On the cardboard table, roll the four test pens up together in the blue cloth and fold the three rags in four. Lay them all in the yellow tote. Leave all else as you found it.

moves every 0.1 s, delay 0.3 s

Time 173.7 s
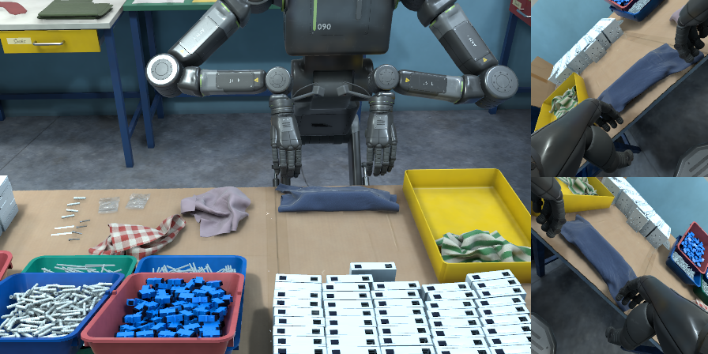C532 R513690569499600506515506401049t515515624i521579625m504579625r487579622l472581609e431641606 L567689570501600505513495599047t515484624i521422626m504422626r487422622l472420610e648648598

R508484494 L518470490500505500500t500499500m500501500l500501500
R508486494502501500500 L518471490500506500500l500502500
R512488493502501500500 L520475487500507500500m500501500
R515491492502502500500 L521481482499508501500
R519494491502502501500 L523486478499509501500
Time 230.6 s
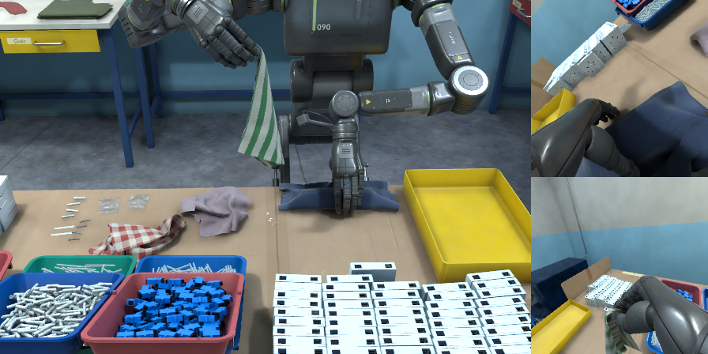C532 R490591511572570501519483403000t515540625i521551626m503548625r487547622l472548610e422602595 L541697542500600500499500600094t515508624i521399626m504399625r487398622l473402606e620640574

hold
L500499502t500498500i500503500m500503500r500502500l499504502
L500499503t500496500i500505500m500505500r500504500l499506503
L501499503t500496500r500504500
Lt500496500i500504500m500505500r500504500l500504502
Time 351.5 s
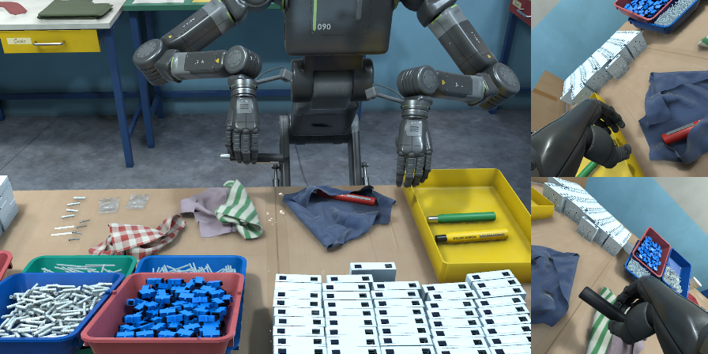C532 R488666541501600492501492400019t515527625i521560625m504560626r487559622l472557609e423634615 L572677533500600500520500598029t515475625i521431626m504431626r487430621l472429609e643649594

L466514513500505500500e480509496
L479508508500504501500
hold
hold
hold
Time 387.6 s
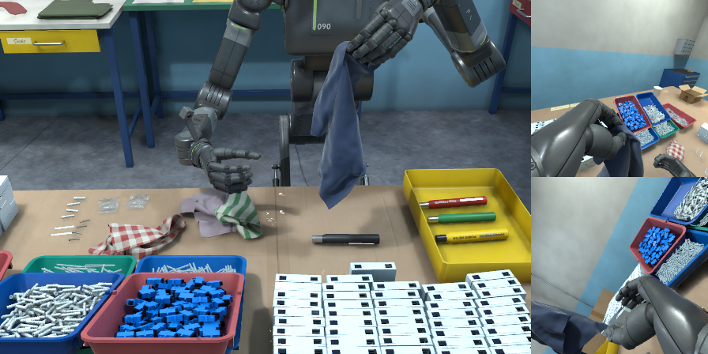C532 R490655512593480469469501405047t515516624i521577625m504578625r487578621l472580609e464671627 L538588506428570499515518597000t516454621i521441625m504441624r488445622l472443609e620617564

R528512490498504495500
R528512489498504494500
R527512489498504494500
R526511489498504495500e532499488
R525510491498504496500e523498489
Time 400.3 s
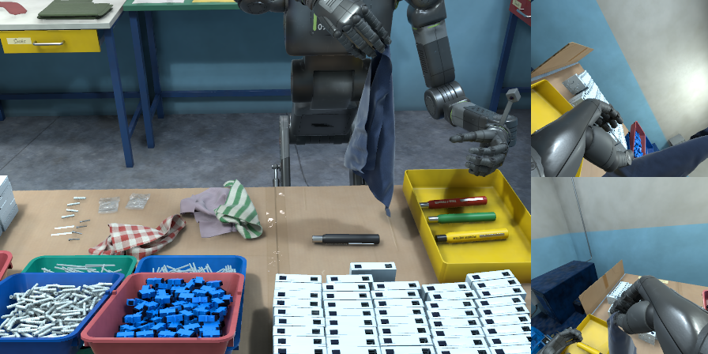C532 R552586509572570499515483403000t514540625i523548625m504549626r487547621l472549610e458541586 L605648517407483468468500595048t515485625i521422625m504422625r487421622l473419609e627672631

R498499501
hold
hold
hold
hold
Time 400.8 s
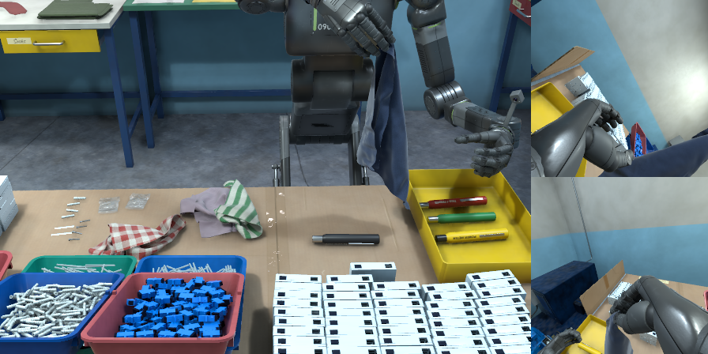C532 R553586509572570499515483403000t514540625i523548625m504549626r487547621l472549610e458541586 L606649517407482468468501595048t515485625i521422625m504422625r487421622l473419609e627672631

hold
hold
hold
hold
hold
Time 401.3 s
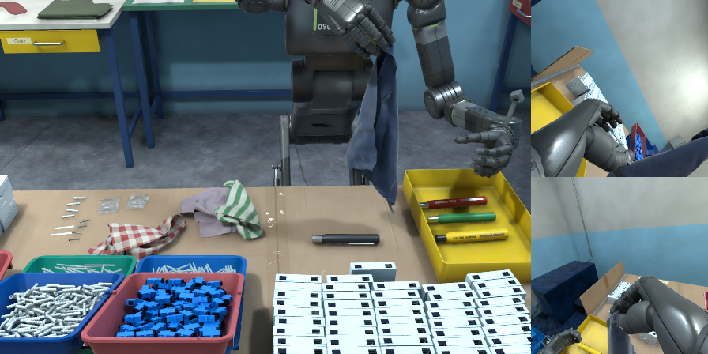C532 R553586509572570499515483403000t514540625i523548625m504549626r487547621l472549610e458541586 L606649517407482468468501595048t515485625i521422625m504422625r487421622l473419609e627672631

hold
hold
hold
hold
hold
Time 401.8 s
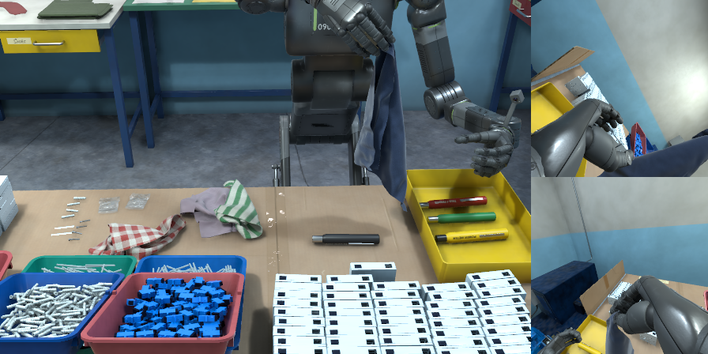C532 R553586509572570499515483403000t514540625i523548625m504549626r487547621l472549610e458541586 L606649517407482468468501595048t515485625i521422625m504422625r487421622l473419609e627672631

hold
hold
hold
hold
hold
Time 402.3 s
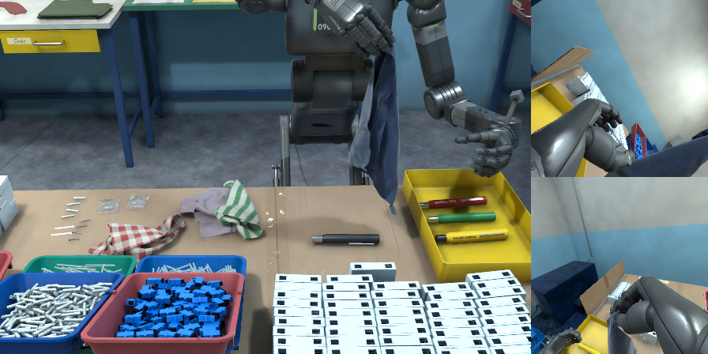C532 R553586509572570499515483403000t514540625i523548625m504549626r487547621l472549610e458541586 L606649517407482468468501595048t515485625i521422625m504422625r487421622l473419609e627672631

hold
hold
hold
hold
hold
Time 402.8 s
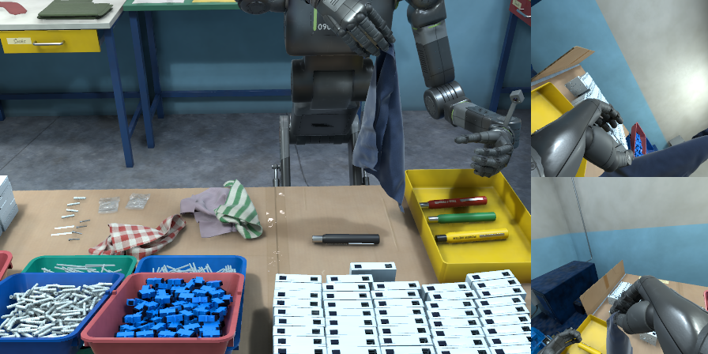C532 R553586509572570499515483403000t514540625i523548625m504549626r487547621l472549610e458541586 L606649517407482468468501595048t515485625i521422625m504422625r487421622l473419609e627672631

hold
hold
hold
hold
hold
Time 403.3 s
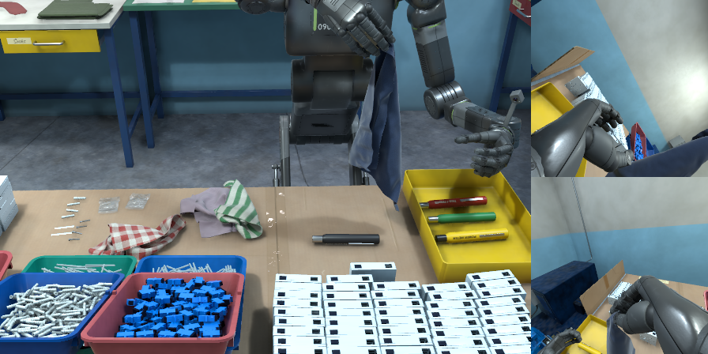C532 R553586509572570499515483403000t514540625i523548625m504549626r487547621l472549610e458541586 L606649517407482468468501595048t515485625i521422625m504422625r487421622l473419609e627672631

hold
hold
hold
hold
hold
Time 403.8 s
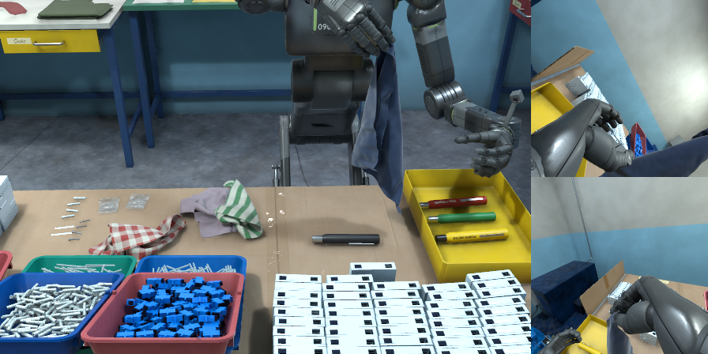C532 R553586509572570499515483403000t514540625i523548625m504549626r487547621l472549610e458541586 L606649517407482468468501595048t515485625i521422625m504422625r487421622l473419609e627672631

hold
hold
hold
hold
hold
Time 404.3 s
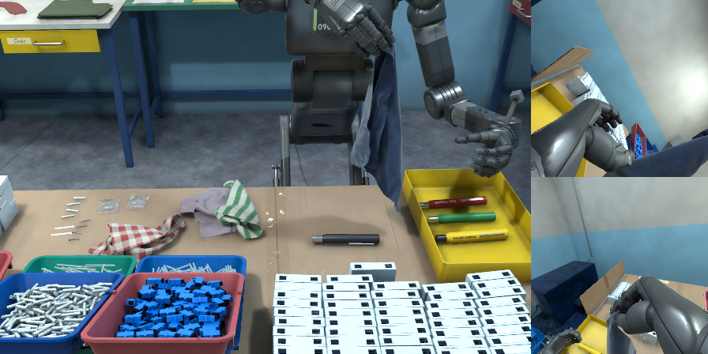C532 R553586509572570499515483403000t514540625i523548625m504549626r487547621l472549610e458541586 L606649517407482468468501595048t515485625i521422625m504422625r487421622l473419609e627672631

hold
hold
hold
hold
hold
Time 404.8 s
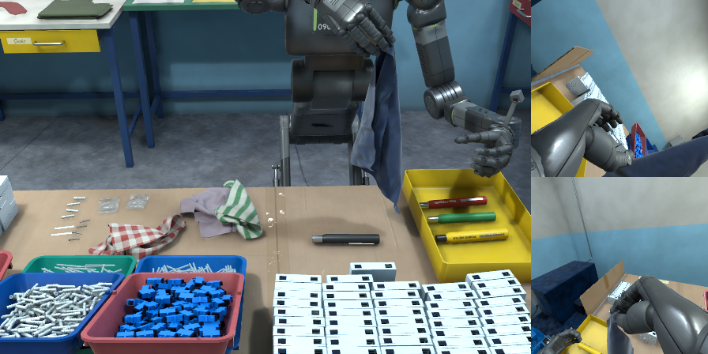C532 R553586509572570499515483403000t514540625i523548625m504549626r487547621l472549610e458541586 L606649517407482468468501595048t515485625i521422625m504422625r487421622l473419609e627672631

hold
hold
hold
hold
hold
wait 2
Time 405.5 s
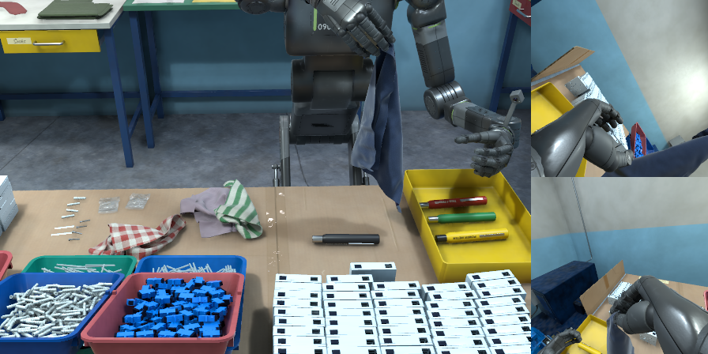C532 R553586509572570499515483403000t514540625i523548625m504549626r487547621l472549610e458541586 L606649517407482468468501595048t515485625i521422625m504422625r487421622l473419609e627672631

hold
R497499504500495500500 L494499499500505499500t500496500i500503500m500503500r500503500l500502500
R493499507500491500500 L488499497500509499500t500495500i500505500m500505500r500505500l500504500
R489500508500489500500 L484499495500511499500t500497499i500501500m500501500l500505500
R490499509500488500500 L483499495500512499500t500491499i500504500m500502500
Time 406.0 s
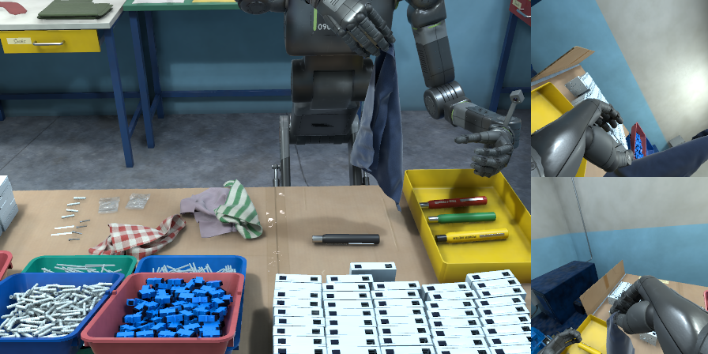C532 R553586510572570502519483403000t514540625i523548625m504549626r487547621l472549610e457543585 L605649517405483472472501596045t515483625i521423626m504423625r487423622l473420609e628672630

R491499509500488500500 L484498495500512499500t500498500i500502500
R492499509500488500500 L484498496500511499500t500493499i500505499m500503500
R492499510500488500500 L485499496500511498500t500503500i500499500m500501500
R492498510500488499500e492519496 L485499496500511498500i500499500
R492498510500488499500e494517496 L485498496500511499500
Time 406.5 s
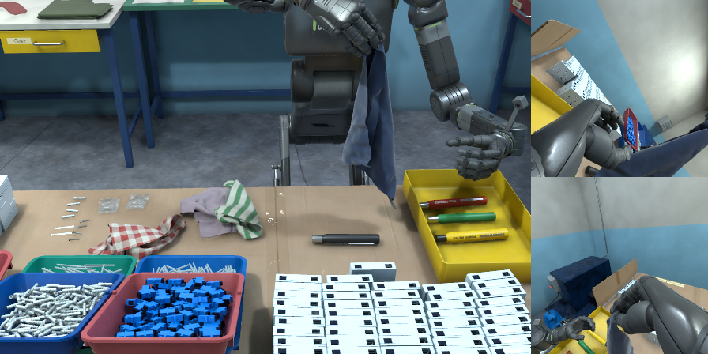C532 R548586515569570516539483409000t514540625i523548625m504549626r487547621l472549610e445560580 L596649515402484491491501600033t515475624i521429625m504427625r487426622l473424609e629669621

R492499510500489500500 L484499496500511499500
R492499510500489500500i497490496 L484498496499512499500
R493499510500488500500 L484498496499512498500
R493499509500488500500e500519493 L484499496500511498500
R493499509500488500500e501518493 L485499496500511499500
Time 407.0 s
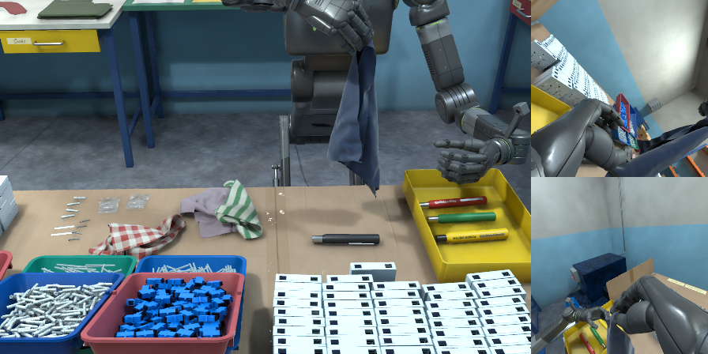C532 R544586519566570529554483418000t514540625i522548625m504549626r487547621l472549610e442569578 L589649514401486510510501600038t515479624i521427625m504427625r487426622l473424609e630666610

R492499510500489500500e501519493 L485499496500511499500
R493498510500489500500e502517494 L484498496500511499500
R493500510500488500500 L483498496500511498500
R493499510500488500500 L483498496499511498500
R493498510500488500500e505511493 L484498496499511498500
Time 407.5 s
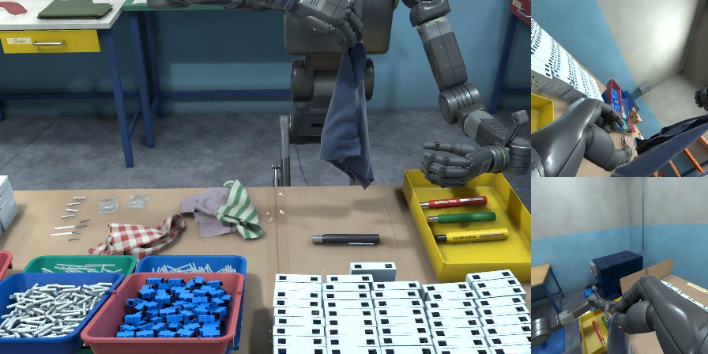C532 R540586524558570541570483431000t513540624i521548625m504550626r487547621l472549610e442578575 L582649512405488529529501596038t515479624i521427625m504427625r487426622l473424609e628660598

R493498510500488500500 L484499497500511499500
R494500510500488500500 L484499496500512499500
R494498510500489500500 L485498496500511499500
R496499506e506511495 L490499498500507499500
Le498492494
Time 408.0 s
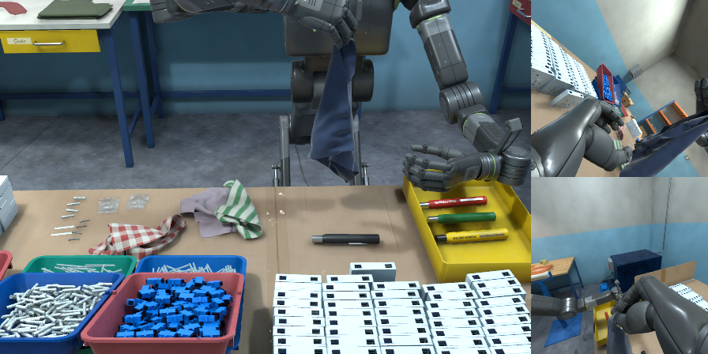C532 R536586529548570553583482447000t513541624i521548625m504550626r487547621l472549610e445582572 L573649510413490548548500588038t515479624i521427625m504427625r487426622l473424609e623653586

R500499502
hold
R500497502500499500500
R500499501
hold
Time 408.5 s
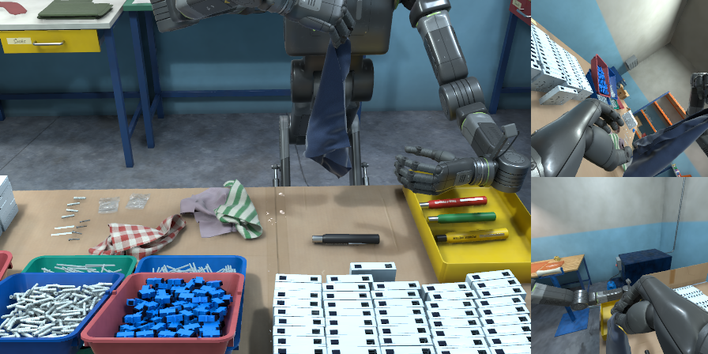C532 R535586531545570555586483452000t513541624i521548625m504550626r487547621l472549610e446586571 L571649510416491553554500584038t515479624i521427625m504427625r487426622l473424609e621649582

hold
hold
hold
hold
hold
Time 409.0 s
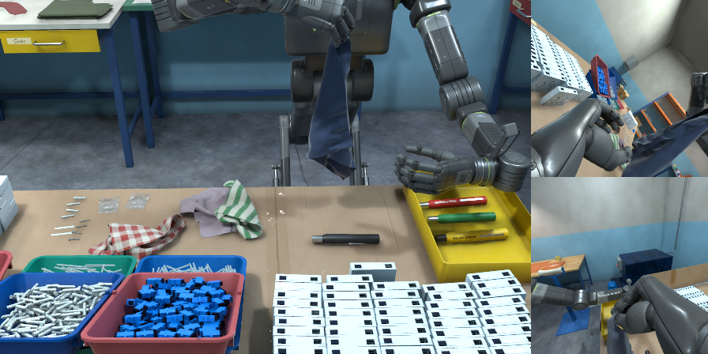C532 R535586531545570556586483452000t513541624i521548625m504550626r487547621l472549610e446586570 L571649510416491553554500584038t515479624i521427625m504427625r487426622l473424609e621649582

hold
hold
hold
hold
hold
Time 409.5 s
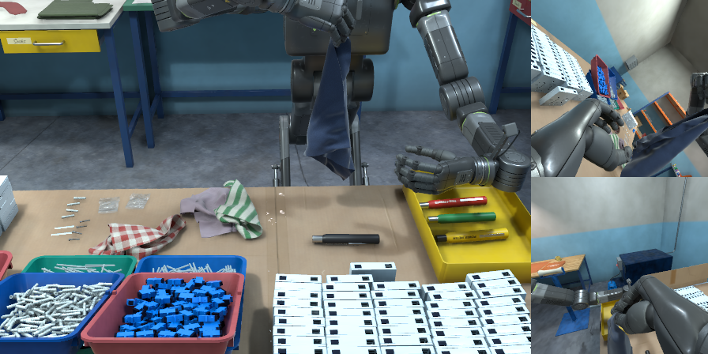C532 R535586531545570556586483452000t513541624i521548625m504550626r487547621l472549610e446586570 L571649510416491553554500584038t515479624i521427625m504427625r487426622l473424609e621649582

hold
hold
hold
hold
hold
hold
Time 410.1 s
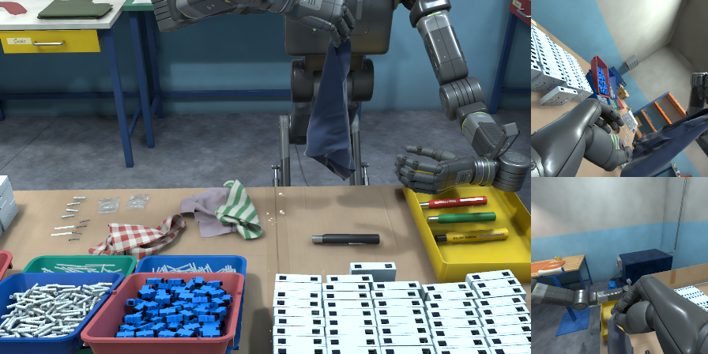C532 R535586531545570556586483452000t513541624i521548625m504550626r487547621l472549610e446586570 L571649510416491553554500584038t515479624i521427625m504427625r487426622l473424609e621649582

hold
hold
hold
hold
hold
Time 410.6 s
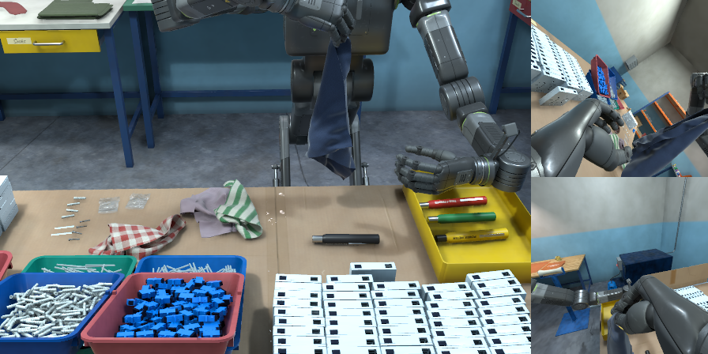C532 R535586531545570556586483452000t513541624i521548625m504550626r487547621l472549610e446586570 L571649510416491553554500584038t515479624i521427625m504427625r487426622l473424609e621649582

hold
hold
hold
L495499505500495500500t500499500i500501500m500501500r500502500l500501500
L490499509500491500500t500498500r500503500l500503500
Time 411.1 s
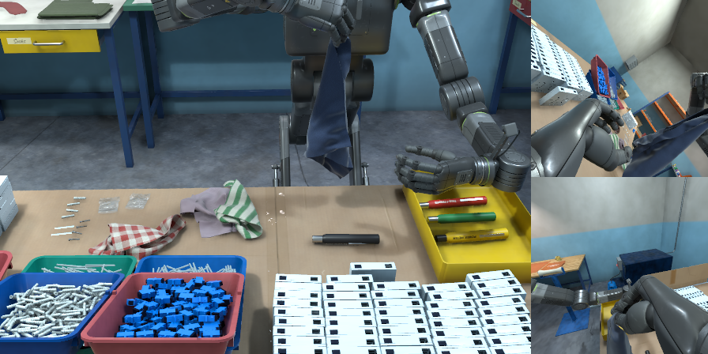C532 R535586531545570556586483452000t513541624i521548625m504550626r487547621l472549610e446586570 L571649510416491553554500584038t515479624i521427625m504427625r487426622l473424609e621649582

L488499511500489500500t500493499i500504500m500502500
L488497510499488500500t499500500i500501500m499500500
L487499510500488500500t500494499i500504499m500502499
L487500510500488500500t500502501i501500500m500501500
L487499510500489500500t500496500i500503500
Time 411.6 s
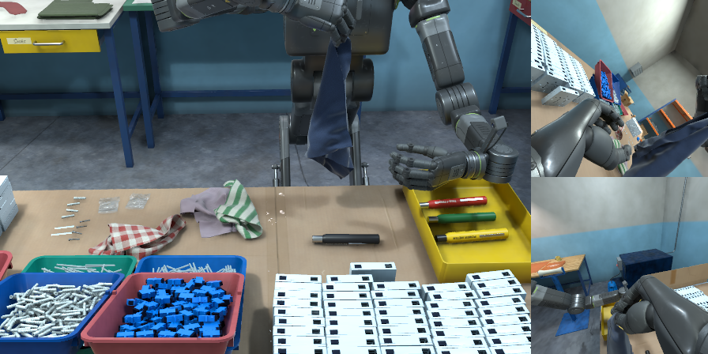C532 R535586531545570556586483452000t513541624i521548625m504550626r487547621l472549610e446586570 L566649513409492541541500591031t515475624i521430625m504428625r487429622l473427609e622659593

L488498511500489501500t500503501i500499501
L487499511500488501500
L487499510500489500500
L487499508500492500500
L488499507500495500500e500504511
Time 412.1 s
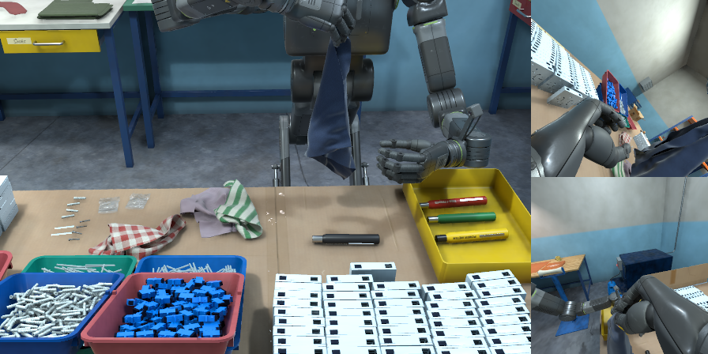C532 R535586531545570556586483452000t513541624i521548625m504550626r487547621l472549610e447586570 L558649518402492519519500598032t515476625i521430626m504429625r487429622l473427609e620667607

L489499505500497500500e504501506
L490499504e505499502
L489499503
L490499503
L493498503
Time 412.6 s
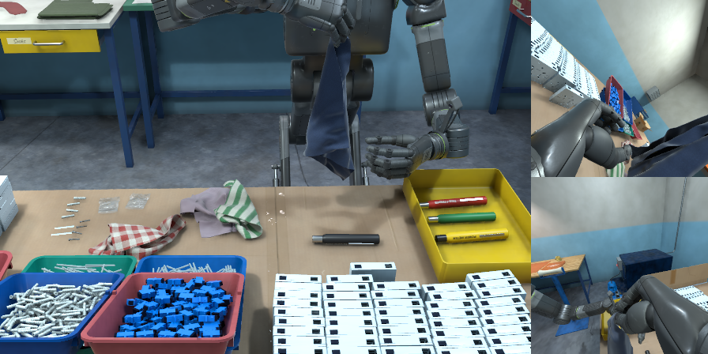C532 R535586531545570556586483452000t513541624i521548625m504550626r487547621l472549610e447586570 L553649520401492512512500599032t515477625i521430626m504429625r487429622l473427609e620670613

hold
L500499501
hold
hold
hold
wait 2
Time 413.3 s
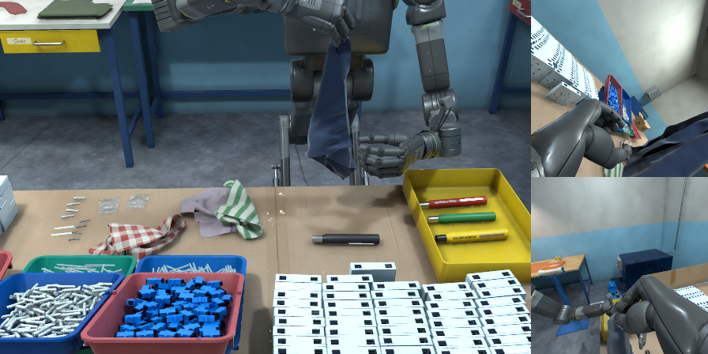C532 R535586531545570556586483452000t513541624i521548625m504550626r487547621l472549610e447586570 L550649521401492512512500599032t515477625i521430626m504429625r487429622l473427609e619670613

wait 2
L498499503
L495500505500500501500
L493500505
L492500504
L492499503e501500499
L492499502e504499497
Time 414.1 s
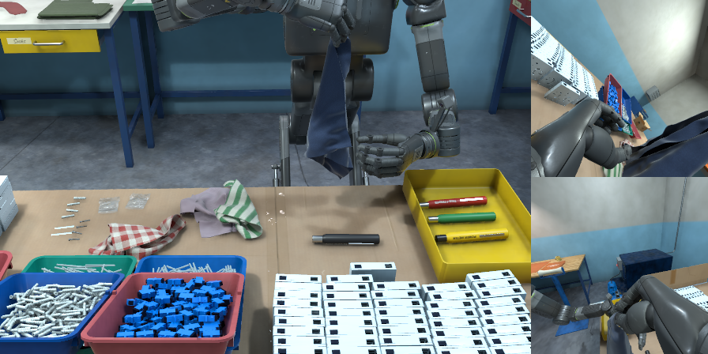C532 R535586531545570556586483452000t513541624i521548625m504550626r487547621l472549610e447586570 L548649522401491512512500599032t515477625i521430626m504429625r487429622l473427609e618670614

L492498501e505498496
L492499501e503498496
L492499501e500498497
L492499501
L491498501
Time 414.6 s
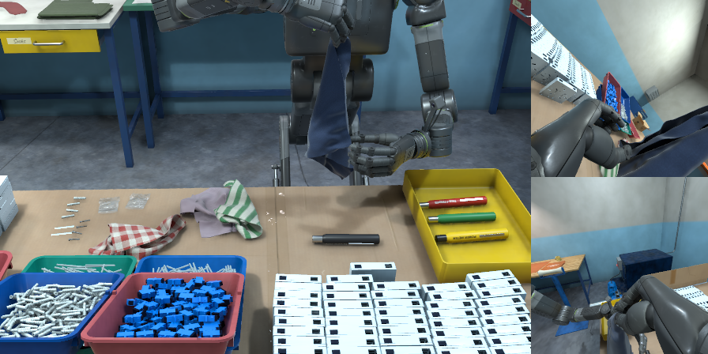C532 R535586531545570556586483452000t513541624i521548625m504550626r487547621l472549610e447586570 L544649522401491512512500599032t515477625i521430626m504429625r487429622l473427609e619670613

L492499501
L495499501
hold
hold
hold
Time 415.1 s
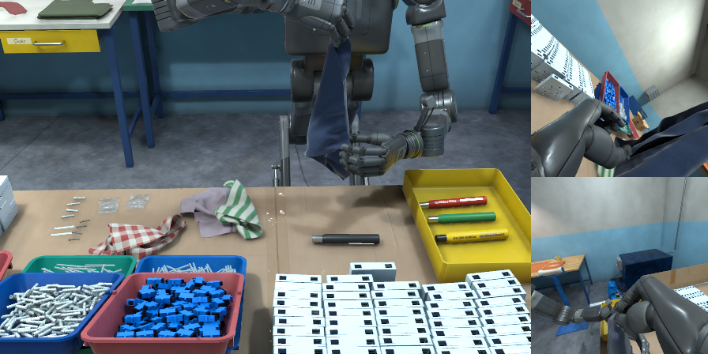C532 R535586531545570556586483452000t513541624i521548625m504550626r487547621l472549610e447586570 L540649522401491512512500599032t515477625i521430626m504429625r487429622l473427609e617670612

hold
hold
L501499501
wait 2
L501499502t500494500i500506500m500505500r500506500l500505500
L501499503
L501499504t500494500i500507500m500505500r500506500l500505500
L501499504t500496500m500505500r500504500l500504500
L501499504t500496499i500504499m500501500r500506500l500507500
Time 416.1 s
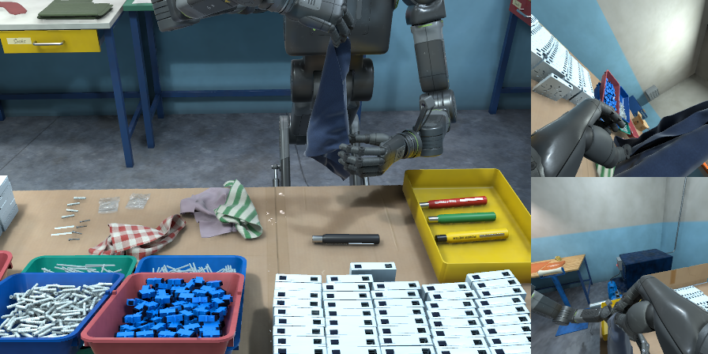C532 R535586531545570556586483452000t513541624i521548625m504550626r487547621l472549610e447586570 L540649523401491512512500599024t515473625i521434626m504433625r487433622l473431609e618670612

L501499503t500498500i500504500m500501500r500503500l500502500
L501499503t500496500i500506500m500505500r500506500l500505500
L501499504i500505500m500505500r500506500l500505500
L501499504t500495500i500507500m500505500r500506500
L501499504t500495500i500506500m500505500r500506499l500506500
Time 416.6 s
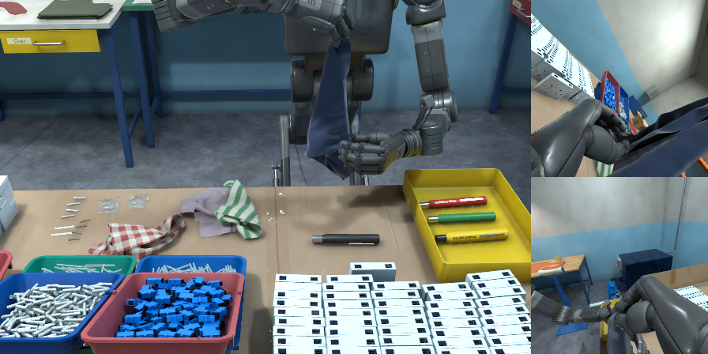C532 R535586531545570556586483452000t513541624i521548625m504550626r487547621l472549610e447586570 L540649524401491512512500599014t515467624i521441626m504437625r487440622l472437609e618670613

L500499504t500495500m500505500l500506500
L500499504t500495500i500507498m500505500r500506500l500506500
Lt500495500m500505500r500505500l500506500
Lt500493499m500505500
Lt500492499m500505500
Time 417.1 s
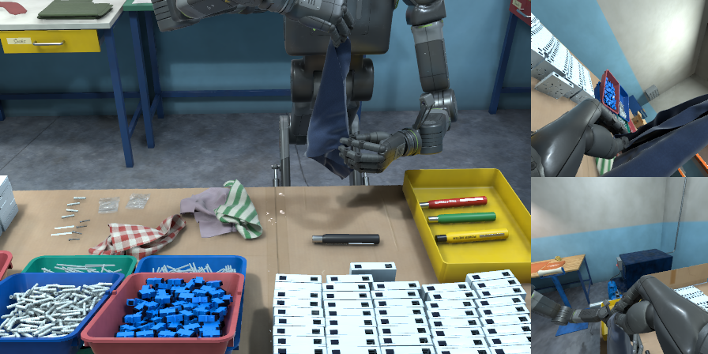C532 R535586531545570556586483452000t513541624i521548625m504550626r487547621l472549610e447586570 L540649526401491512512500599000t515462625i522449626m504446625r487450622l472448610e619671615

Lt500495499i499503499m500501500
Lt501489497i499507498m500502499
Lt502483493i498511496m501504497
Lt503479491i498513495m501505497
hold
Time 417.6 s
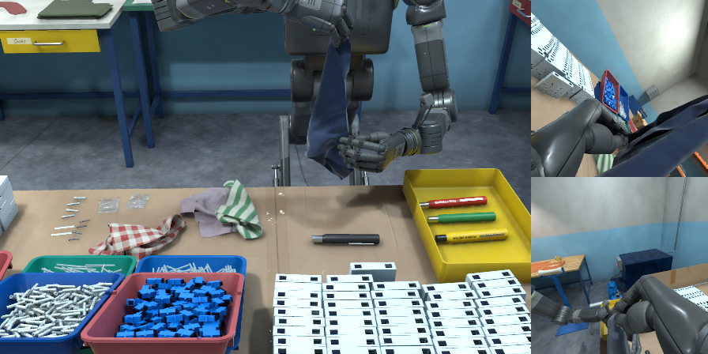C532 R535586531545570556586483452000t513541624i521548625m504550626r487547621l472549610e447586570 L540649526401491512512500599000t514460626i522449626m504449626r487453621l472451610e619671615

hold
L506496498499500499500t503479492
L511494494499500498500
L515493492500499497500
L514494493500499497500
L513493493500499497500
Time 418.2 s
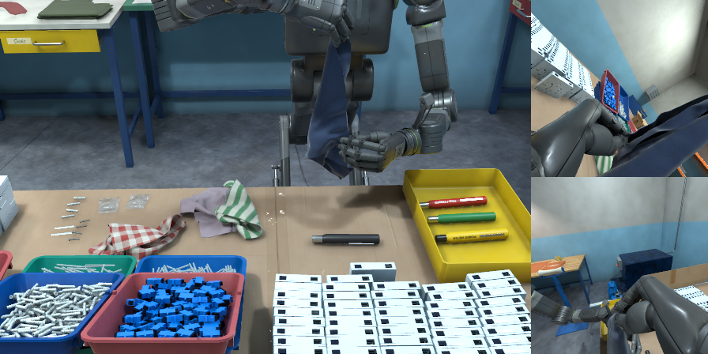C532 R535586531545570556586483452000t513541624i521548625m504550626r487547621l472549610e447586570 L542648525401492512512501599000t514460625i521450626m504450625r487453621l472451610e620670614

L513493492500499498500
L513493492500499498500
L513493492499499498500
L514493492499499497500
L513494493
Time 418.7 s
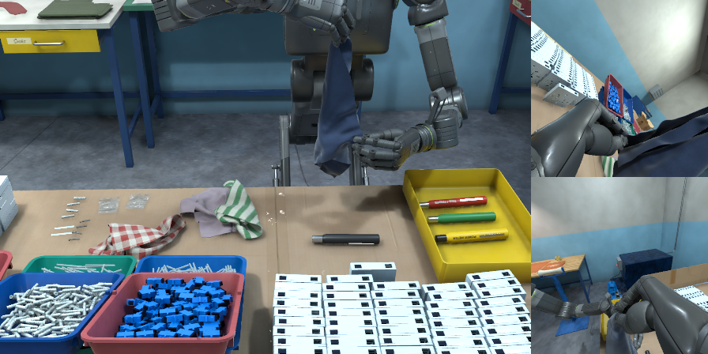C532 R535586531545570556586483452000t513541624i521548625m504550626r487547621l472549610e447586570 L549646520401497511511500599000t514460625i521450626m504450625r487453621l472451610e625667610

L508495496500500498500
hold
hold
hold
hold
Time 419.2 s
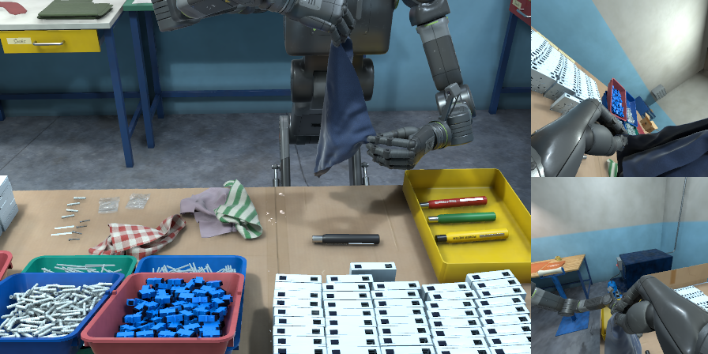C532 R535586531545570556586483452000t513541624i521548625m504550626r487547621l472549610e447586570 L554644516400501510510500600000t514460625i521450626m504450625r487453621l472451610e628665607

hold
hold
hold
hold
hold
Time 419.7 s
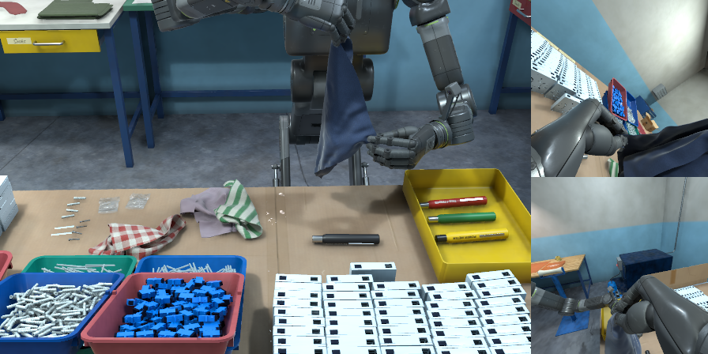C532 R535586531545570556586483452000t513541624i521548625m504550626r487547621l472549610e447586570 L554644516400501510510500600000t514460625i521450626m504450625r487453621l472451610e628665607

hold
hold
hold
hold
hold
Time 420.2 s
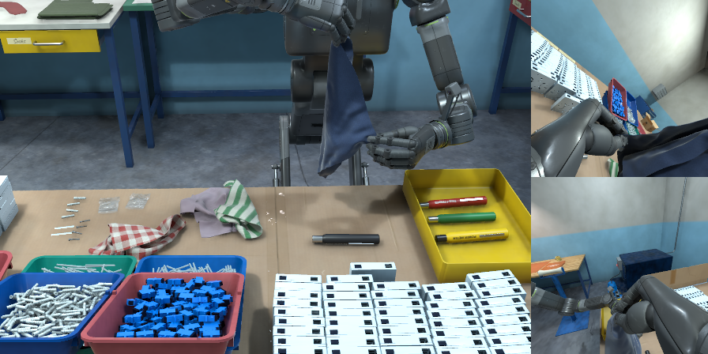C532 R535586531545570556586483452000t513541624i521548625m504550626r487547621l472549610e447586570 L554644516400501510510500600000t514460625i521450626m504450625r487453621l472451610e628665607

hold
hold
hold
hold
R494501497498506502500 L505494499499499494500
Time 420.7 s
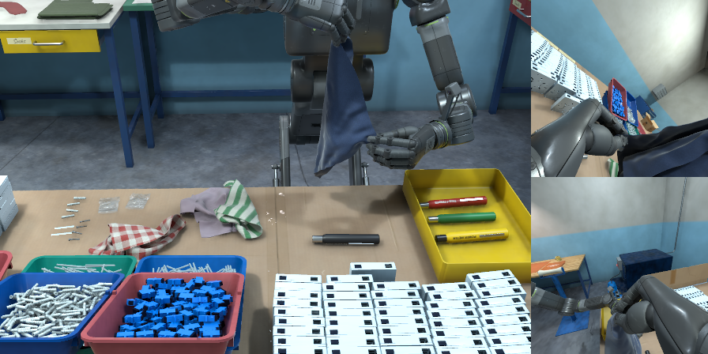C532 R535586531545570556586483452000t513541624i521548625m504550626r487547621l472549610e447586570 L554644516400501510510500600000t514460625i521450626m504450625r487453621l472451610e628665607

R487503492496511505500 L510489496499499488500
R483503490495514506500 L513486495499500485500
R484504490495514506500 L513488496499500484500
R485504490495514506500e484490514 L513488496499500484500e514488491
R485504490495514506500 L513487495499500484500e519479484
R485505490495514507500 L512486495499500485500e520475483
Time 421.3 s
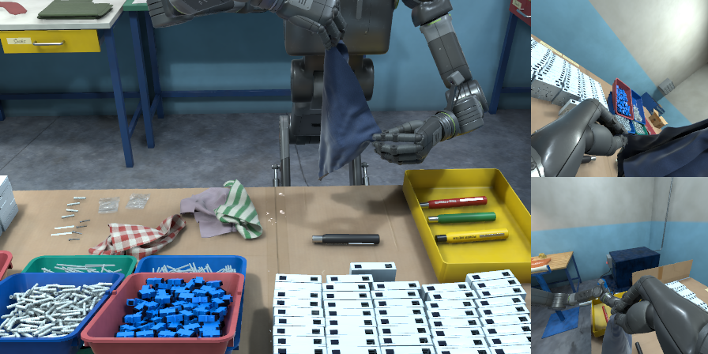C532 R530587527548575545579485440000t513541624i521548625m504550626r487547621l472549610e440584575 L558641515402517509510500600000t514460625i521450626m504450625r487453621l472451610e637658602

R486506490495514507500 L512486495498500484500
R488507490496513507500 L510486496499500485500
R489509490497512507500 L508485496499500484500
R490510490497512507500 L507485496499500484500
R490510490497513508500 L506485496498500484500
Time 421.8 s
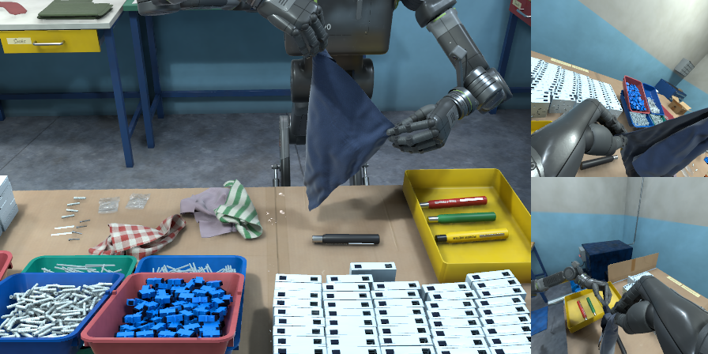C532 R522591521548584527564488424000t513540625i521548625m504550626r487547621l472549610e434579582 L564635511410543508509500600000t514460625i521450626m504450625r487453621l472451610e645647594

R490511490497513508500 L507484496498500484500
R491511490497513508500 L507484496499500484500
R491511491497512507500 L507484496499500484500
R492511491498512507500 L506484496499500484500
R493513491499511508500 L503485497499500484500
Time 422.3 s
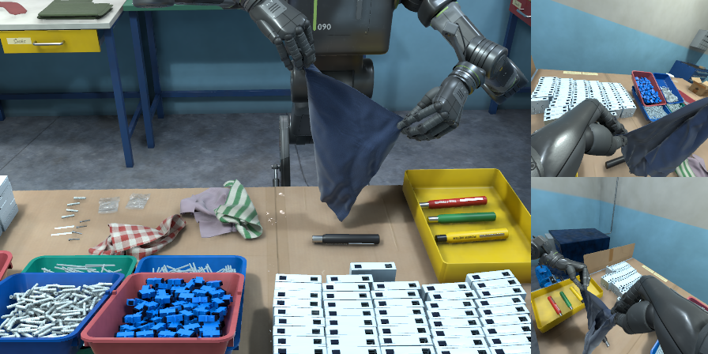C532 R516598514540591512545492411000t513540625i521548625m504549626r487547621l472549610e432576584 L569629508428569506509500600000t514459625i521450626m504450625r487453621l472451610e647635585

R495515492500510508500 L502485497498500484500
R496515493500509508500e507492496 L501486498498500484500
R497516493500509508500e508490496 L500486498499500484500
R498516493500509508500e509493494 L499486499499500484500
R497516493501508508500 L499486498499500484500
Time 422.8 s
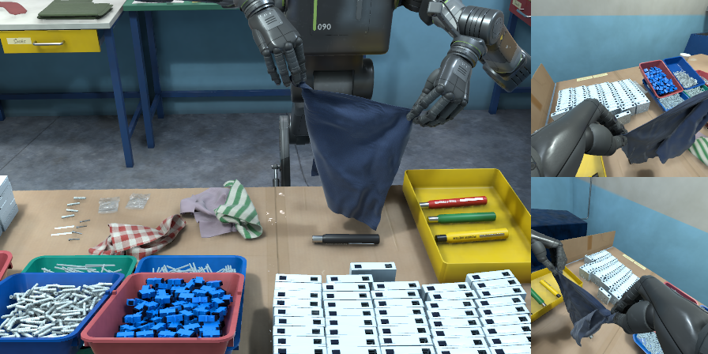C532 R512605509530595504529495404000t513540625i521548625m504549626r487547621l472549610e434573584 L571623506448585504509500600000t514459625i521450626m505450625r487453621l472451610e644623576

R497517493501508508500 L499486498499500484500
R497515493500508508500 L500487498499500485500
R498510496500506505500 L500491500499500491500
hold
hold
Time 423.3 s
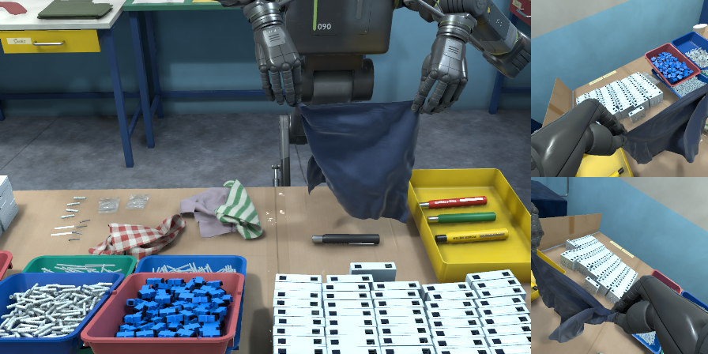C532 R510615504516599502514500401000t513540625i521548625m504549626r487547621l472549610e439571580 L572616504476597502509500600000t514459625i521450626m505450625r487453621l472451610e639611569

L501499501
hold
hold
hold
hold
